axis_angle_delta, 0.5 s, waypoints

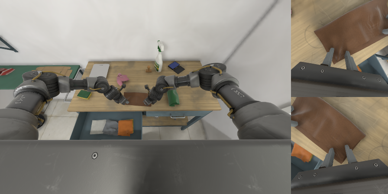R 498 -17 871, 24 24 -94, 71 -70 0, 35. L 505 162 872, 24 -24 -94, -70 -71 0, 35. Base. Head 0 59. Camera 118 0 1573, 52 0 -86, 0 -100 0

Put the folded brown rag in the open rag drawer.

right position: -0.1 -0.5 3.1; rotation: 0.59 -0.60 0.55 0.1
left position: -0.1 -0.3 2.8; rotation: 0.18 0.14 0.97 1.3
